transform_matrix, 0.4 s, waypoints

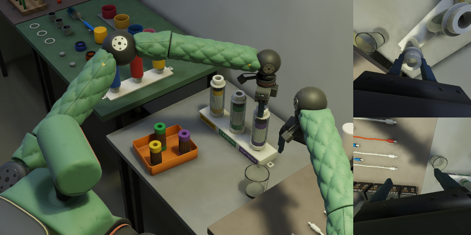R 591 -454 233, 0 0 -100, 0 100 0, 110. L 839 -206 131, -1 0 -100, 96 29 -1, 43. Camera -467 -785 1292, 61 45 -65, 58 -81 -2
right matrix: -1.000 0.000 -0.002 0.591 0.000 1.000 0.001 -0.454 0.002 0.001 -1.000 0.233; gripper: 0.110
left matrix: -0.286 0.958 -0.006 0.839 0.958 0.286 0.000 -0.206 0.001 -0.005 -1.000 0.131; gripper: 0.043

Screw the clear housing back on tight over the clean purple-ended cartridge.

right matrix: -1.000 0.000 -0.004 0.591 0.000 1.000 0.002 -0.453 0.004 0.002 -1.000 0.233
left matrix: -0.286 0.958 -0.006 0.839 0.958 0.286 0.000 -0.206 0.002 -0.006 -1.000 0.127; gripper: 0.029
